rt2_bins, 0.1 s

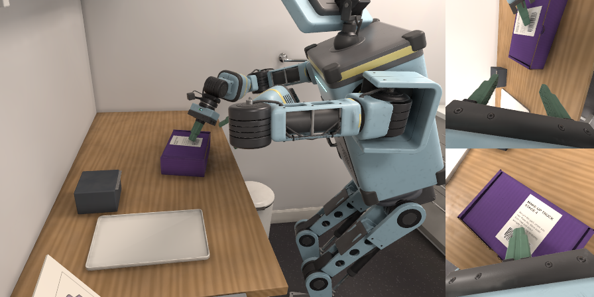R 578 -86 884, 36 44 -82, 78 -63 0, 0. L 436 49 967, 82 -1 -57, -57 0 -82, 80. Base. Camera 417 1021 1409, 4 -89 -45, -100 -6 4

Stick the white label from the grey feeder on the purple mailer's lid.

0 128 128 131 128 128 128 255 128 128 128 128 128 128 69 128 128 128
